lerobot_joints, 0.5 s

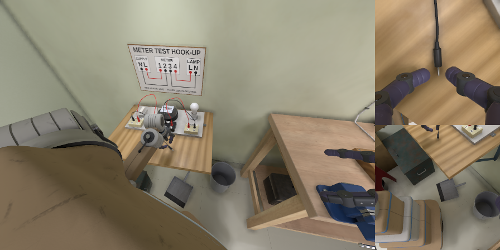R joints 120 47 -103 113 -38 36 -171, 354 -92 400, -6 73 -68, 98 -7 -16, 126, tips 0 -74 146, 0 74 147. L joints -5 7 14 120 28 -103 136, 314 417 66, 24 8 -97, 97 -10 23, 16, tips 0 17 146, 0 -16 146. Torso joints 595. Base. Camera 75 53 647, 52 47 -71, 67 -75 0
{"right_j1.pos": 119.6, "right_j2.pos": 46.6, "right_j3.pos": -103.4, "right_j4.pos": 113.0, "right_j5.pos": -38.3, "right_j6.pos": 36.4, "right_j7.pos": -171.3, "right_grip.pos": 100, "right_thumb_x.pos": 0.0, "right_thumb_y.pos": -74.4, "right_thumb_z.pos": 146.1, "right_index_x.pos": 0.0, "right_index_y.pos": 73.6, "right_index_z.pos": 146.7, "left_j1.pos": -5.1, "left_j2.pos": 7.1, "left_j3.pos": 13.6, "left_j4.pos": 120.2, "left_j5.pos": 28.4, "left_j6.pos": -103.4, "left_j7.pos": 136.2, "left_grip.pos": 13, "left_thumb_x.pos": 0.0, "left_thumb_y.pos": 17.1, "left_thumb_z.pos": 146.2, "left_index_x.pos": 0.0, "left_index_y.pos": -15.8, "left_index_z.pos": 146.3, "t1.pos": 595.2, "forward.pos": 0.0, "left.pos": 0.0, "turn_left.pos": 0.0}

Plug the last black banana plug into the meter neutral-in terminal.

{"right_j1.pos": 119.7, "right_j2.pos": 46.7, "right_j3.pos": -103.3, "right_j4.pos": 113.2, "right_j5.pos": -38.3, "right_j6.pos": 36.3, "right_j7.pos": -171.1, "right_grip.pos": 100, "right_thumb_x.pos": 0.0, "right_thumb_y.pos": -74.4, "right_thumb_z.pos": 146.1, "right_index_x.pos": 0.0, "right_index_y.pos": 73.6, "right_index_z.pos": 146.8, "left_j1.pos": 7.7, "left_j2.pos": 9.0, "left_j3.pos": 15.3, "left_j4.pos": 97.3, "left_j5.pos": 26.8, "left_j6.pos": -108.8, "left_j7.pos": 133.9, "left_grip.pos": 13, "left_thumb_x.pos": 0.0, "left_thumb_y.pos": 17.1, "left_thumb_z.pos": 146.2, "left_index_x.pos": 0.0, "left_index_y.pos": -16.0, "left_index_z.pos": 146.4, "t1.pos": 595.2, "forward.pos": -0.1, "left.pos": 0.1, "turn_left.pos": 0.0}
